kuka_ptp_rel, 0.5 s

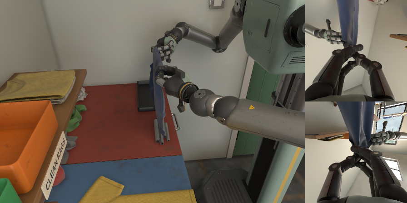R joints -1 41 6 128 -49 11 -37, 492 -117 1161, 46 89 -5, -89 46 -1, 0, tips 0 0 141, 23 -4 142, 0 11 148, -23 -1 144. L joints 35 71 -56 127 -4 15 -25, 498 80 1159, 39 -92 -5, 92 39 -1, 0, tips 0 -1 143, 23 7 142, 0 -13 150, -23 6 143. Torso joints 811. Base. Camera 577 799 1511, -5 -84 -54, -100 8 -3

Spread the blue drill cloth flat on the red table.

; hold
